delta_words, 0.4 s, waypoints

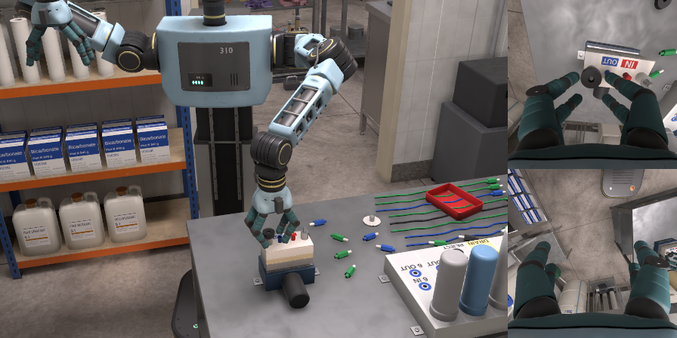R -458 418 1253, 0 100 0, 100 0 -3, 112, tips 19 -66 131, 19 66 131, -19 66 131, -19 -66 131. L 26 763 1013, 0 100 0, 94 -1 35, 34, tips 18 25 131, 19 -25 131, -19 -23 131, -19 23 131. Base. Camera 908, -1 50 87, 100 2 0

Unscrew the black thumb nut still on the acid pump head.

R left 1 tipaway 0r500500500 L left 19 away 2 cw 58 close 1t500500500i500500500m500499500r500501500 B500500500
